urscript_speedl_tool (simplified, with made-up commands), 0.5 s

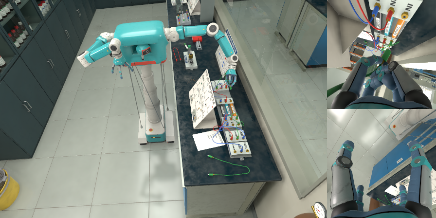R -382 936 1238, 0 100 0, 100 0 3, 126, tips 0 -73 123, 72 0 123, 0 72 123, -72 0 123. L 441 1184 1284, -16 61 -77, 47 74 49, 0, tips 0 -18 96, 7 0 122, 0 17 68, -10 0 123. Base. Camera 2226, -6 74 67, 100 8 0

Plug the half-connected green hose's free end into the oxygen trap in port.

right: speedl(in_tool([0.000, 0.000, 0.000, 0.00, 0.00, 0.00]), a=5)
right: rq_move(0)
right: set_thumb([0.000, 0.000, 0.000])
right: set_index([0.000, 0.000, 0.000])
right: set_middle([0.000, 0.000, 0.000])
right: set_ring([0.000, 0.000, 0.000])
left: speedl(in_tool([-0.024, 0.061, 0.095, -0.23, -0.20, -0.84]), a=5)
left: rq_move(255)
left: set_thumb([0.000, 0.000, 0.000])
left: set_index([0.000, 0.000, 0.000])
left: set_middle([0.000, 0.000, 0.000])
left: set_ring([0.000, 0.000, 0.000])
set_base([0.000, 0.000, 0.000])
